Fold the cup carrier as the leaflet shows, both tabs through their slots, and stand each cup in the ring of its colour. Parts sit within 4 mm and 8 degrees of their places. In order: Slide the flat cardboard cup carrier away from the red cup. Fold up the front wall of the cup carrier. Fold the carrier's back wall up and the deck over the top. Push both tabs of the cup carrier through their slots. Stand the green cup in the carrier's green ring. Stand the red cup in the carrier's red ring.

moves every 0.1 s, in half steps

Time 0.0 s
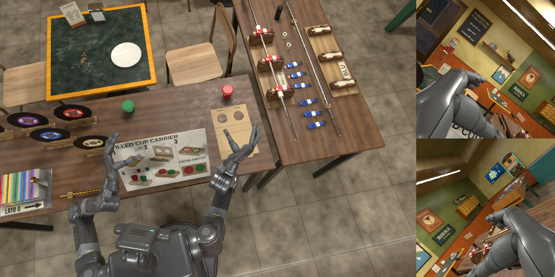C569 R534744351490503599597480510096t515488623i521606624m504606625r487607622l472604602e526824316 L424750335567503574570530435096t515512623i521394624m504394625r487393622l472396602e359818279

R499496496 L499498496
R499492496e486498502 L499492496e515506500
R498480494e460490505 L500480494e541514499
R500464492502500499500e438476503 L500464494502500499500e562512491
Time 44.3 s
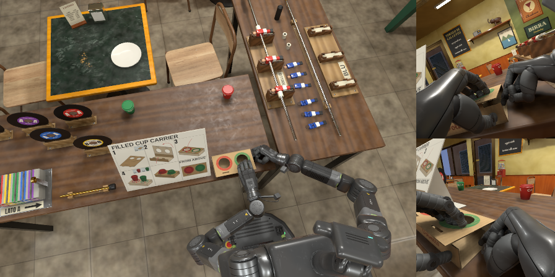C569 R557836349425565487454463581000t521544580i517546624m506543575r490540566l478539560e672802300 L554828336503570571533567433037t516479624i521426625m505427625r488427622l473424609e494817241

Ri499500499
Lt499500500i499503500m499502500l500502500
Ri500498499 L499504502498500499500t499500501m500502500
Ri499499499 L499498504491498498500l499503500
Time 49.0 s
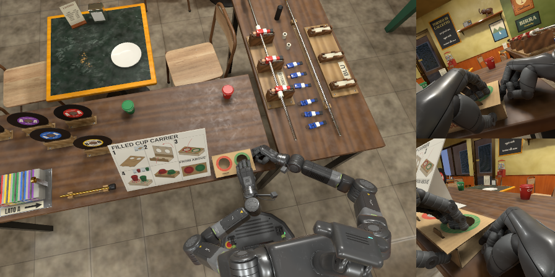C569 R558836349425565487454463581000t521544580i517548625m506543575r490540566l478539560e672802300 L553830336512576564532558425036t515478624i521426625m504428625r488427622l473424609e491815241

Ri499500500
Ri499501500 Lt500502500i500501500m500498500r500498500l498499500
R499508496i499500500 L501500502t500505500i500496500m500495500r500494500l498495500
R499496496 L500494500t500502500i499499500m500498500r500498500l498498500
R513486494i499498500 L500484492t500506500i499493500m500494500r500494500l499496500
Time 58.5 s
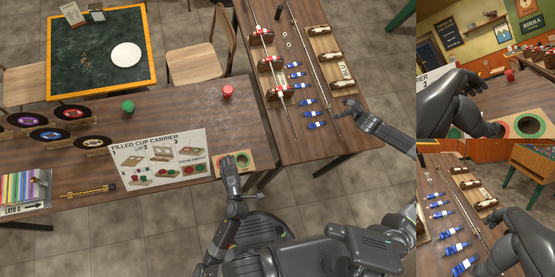C569 R655783392466590527563500578079t515500624i523594625m506594625r490540567l479539560e705723300 L531796328512577563532557424066t514494624i521413625m504413625r488412622l473410609e500805215

B511513517
B517520526
B522526534
L491502505 B527532541
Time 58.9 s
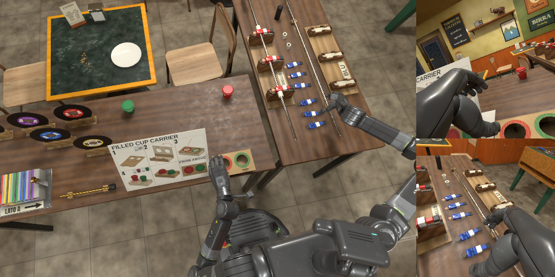C569 R634783401464590525557500582079t515500624i523594625m506594625r490540567l479539560e690723313 L516796329508577564538557427066t514494624i521413625m504413625r488412622l473410609e492805213

B531538548
B534543554
B536547559
B538550563
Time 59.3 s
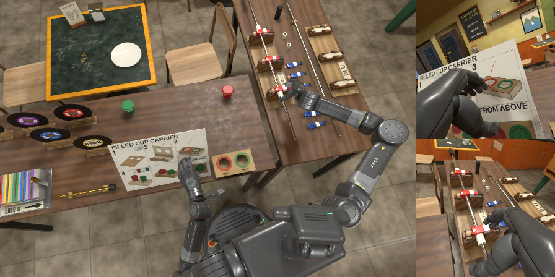C569 R586783417461590519543500590079t515500624i523594625m506594625r490540567l479539560e655723338 L480796326497577564549557434066t514494624i521413625m504413625r488412622l473410609e476805208

B540552566
B542555569
B543556570
B543556571
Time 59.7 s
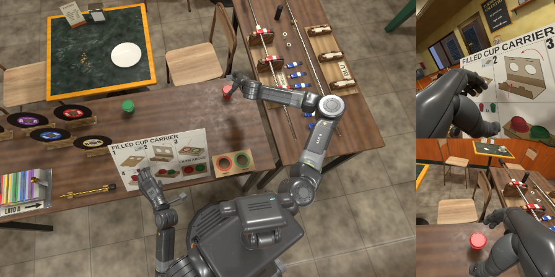C569 R521783424458590510523500597079t515500624i523594625m506594625r490540567l479539560e606723362 L436796315484577562562557445066t515494624i521413625m504413625r488412622l473410609e457805198

B542555569
B541553567
B539550563
B537547560
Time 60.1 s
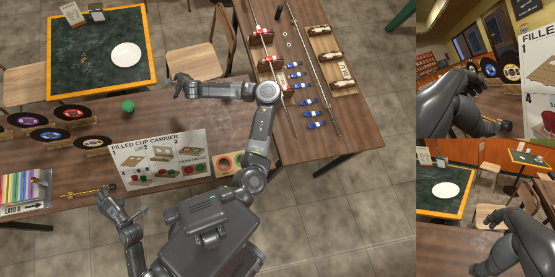C569 R456783419457590501503500600079t515500624i523594625m506594625r490540567l479539560e552723375 L396797294472577558572557459066t514494624i521413625m504413625r488412622l473410609e440805184

B534543554
B531538549
B526533542
B521527535
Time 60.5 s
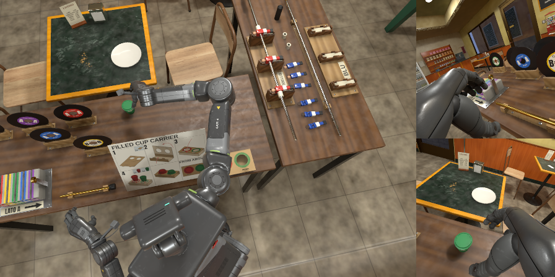C569 R410783406457590495488500599079t515500624i523594625m506594625r490540567l479539560e512723378 L369797274464577553577557471066t514494624i521413625m504413625r488412622l473410609e430805172

B517521527
B512514519
B507508510
hold
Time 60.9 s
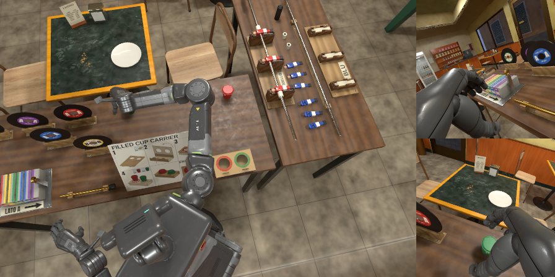C569 R392783399458590492482500598079t515500624i523594625m506594625r490540567l479539560e495723377 L359797264461577551579557475066t514494624i521413625m504413625r488412622l473410609e426805166

hold
hold
hold
hold
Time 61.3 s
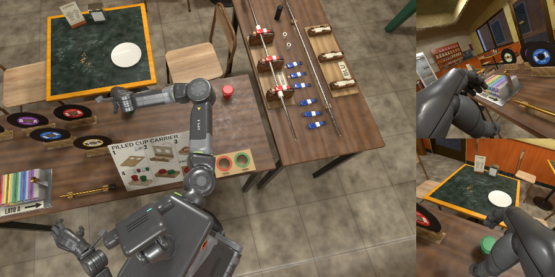C569 R393783399457590492482500598079t515500624i523594625m506594625r490540567l479539560e495723377 L360796265460577550578557475066t514494624i521413625m504413625r488412622l473410609e426805166

hold
R512526528
R529556560
R538576579500502500500
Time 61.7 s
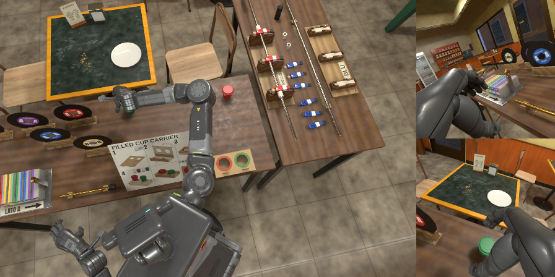C569 R395788405458590492482500598080t515500624i523594625m506594625r490540567l479539560e497725377 L360796264460577551578557475066t514494624i521413625m504413625r488412622l473410609e426805166

R533576576
R520582559e486522502
R509586539
R497570518
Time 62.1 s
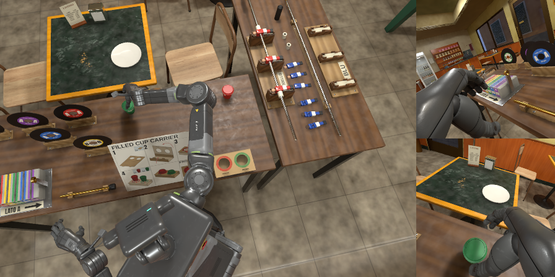C569 R400805417457590492482500598080t515500624i523594625m506594625r490540567l479539560e494730377 L360796264460577550578557475066t514494624i521413625m504413625r488412622l473410609e426805166

R493550504500502500500
R493524498
hold
hold
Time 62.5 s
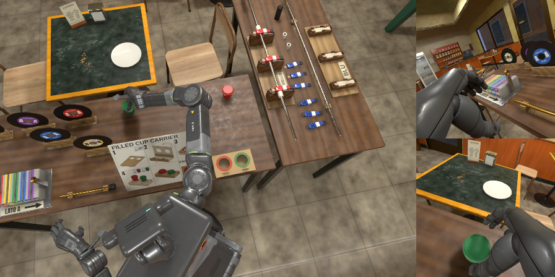C569 R399812418457590492483500599080t515500624i523594625m506594625r490540567l479539560e491733377 L360796264460577550578557475066t514494624i521413625m504413625r488412622l473410609e426805166

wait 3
R500496500
hold
hold
R499496498
hold
hold
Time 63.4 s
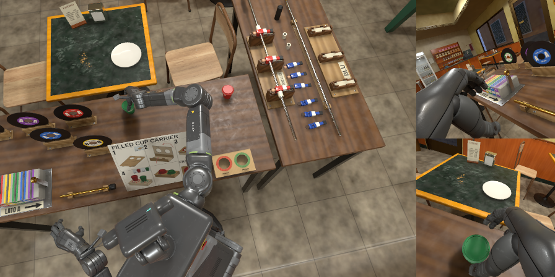C569 R399811418457590492483500599080t515500624i523594625m506594625r490540567l479539560e491733377 L360796264460577550578557475066t514494624i521413625m504413625r488412622l473410609e426805166

R493522496500498500500t500501500i500499500m500499500
R486544495
R484550496500498500500
R487538497t500503500i500497500m500497500
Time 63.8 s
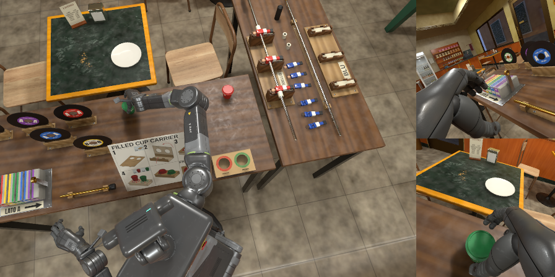C569 R397819418457590492482501598078t515501624i523593625m506593625r490540567l479539560e488737377 L360796264460577550578557475066t514494624i521413625m504413625r488412622l473410609e426805166

R491528498t500508500i500492500m500492500
R495522495t500512500i500488500m500488500
Rt500512500i500488500m500488500e489502499
R499504496t500503500i500498500m500499500r500500499l500500499
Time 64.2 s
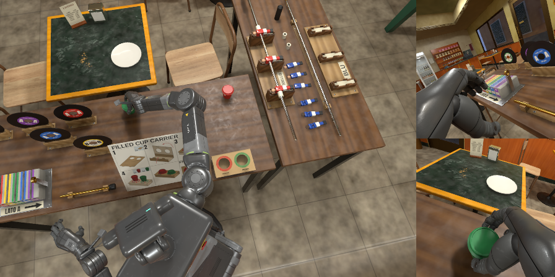C569 R396823418457590492482500598058t515510624i523583625m506582625r490540567l479539560e485739376 L360796264460577550578557475066t514494624i521413625m504413625r488412622l473410609e426805166

Rt500506500i500498500m500499500r500500497l500500498
R499498498t501511499i500497500m500498499l500500497
Ri500495500m500496499r500500497
R500494500t501511499i500492500m500493499r500500497l501500497
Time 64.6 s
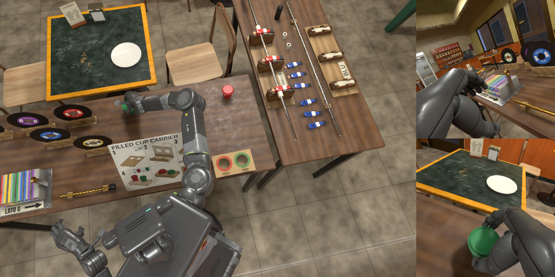C569 R396823418457590492482500598056t515513624i524584625m506583625r490540563l479540557e485739376 L360796264460577550578557475066t514494624i521413625m504413625r488412622l473410609e426805166

R499490498r500500497
R503468487500496500500t500510499i499491499m500493499r500500497l501501498
R507434467500490500500t500511499i499492499r500500497l500500498
R516416444502484499500
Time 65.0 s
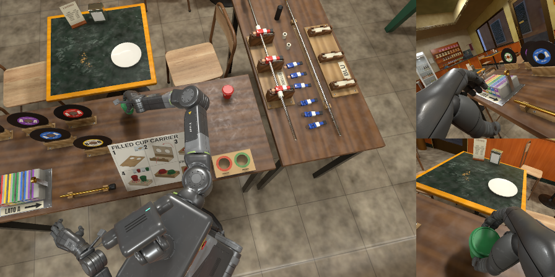C569 R397815414457590490478500597054t515512624i524581625m506581625r490540560l479540554e489736377 L360796264460577550578557475066t514494624i521413625m504413625r488412622l473410609e426805166

R525426418500478500500t501512499r500501497l500500498
R529440403500472500500e576472498
R529446396500470500500e571476495
R529446396500470500500r500501498l500501498
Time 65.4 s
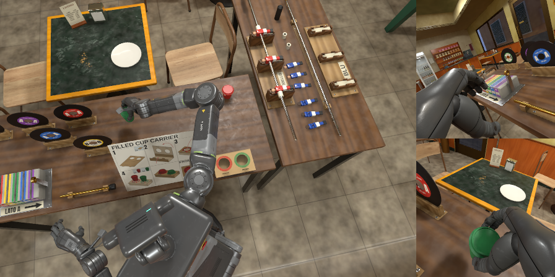C569 R403803395460590483460499592054t515512624i524581625m506581625r490541557l479540553e503730377 L360796264460577551578557475066t514494624i521413625m504413625r488412622l473410609e426805166

R529448396498470501500
R527448397498468501500
R527448397499468498500r499502499l500501500
R523458417499476498500
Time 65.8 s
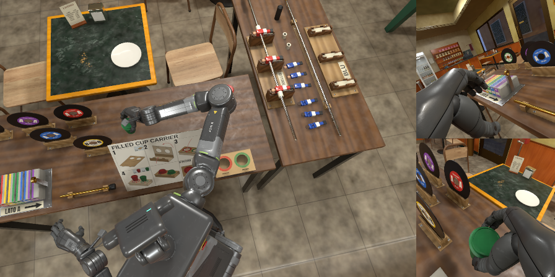C569 R409793375464590475443499582054t515512624i524581625m506581625r490542556l478541551e515729374 L360796264460577550578557475066t514494624i521413625m504413625r488412622l473410609e426805166

R510478454
R500494485498496501500
hold
hold
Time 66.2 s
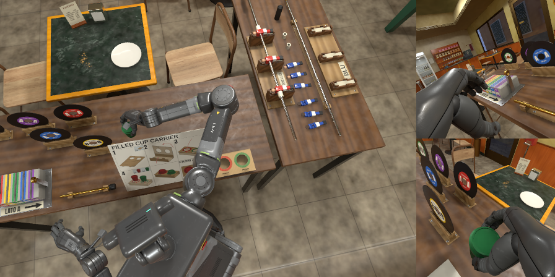C569 R410791371465590474440500580054t515512624i524581625m506581625r490543556l478542551e518729373 L360796264460577550578557475066t514494624i521413625m504413625r488412622l473410609e426805166

hold
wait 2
R498500499
hold
hold
